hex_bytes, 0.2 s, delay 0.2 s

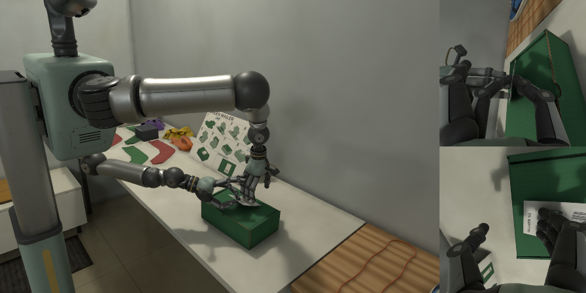R 159 577 977, 7 100 6, -73 9 -68, 87, tips 0 -53 145, 23 52 146, 0 52 147, -23 51 147. L 70 570 900, 95 27 -16, -30 91 -29, 0, tips 0 7 144, 23 -77 145, 0 -6 146, -23 -87 142. Base. Camera 702, 1 38 93, 100 -2 0

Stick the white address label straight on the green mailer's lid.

8048098768008008004D78008008008008008008008008008008008007F97EF808800800800FFF80080F8018008008008007F3800800810804800800800
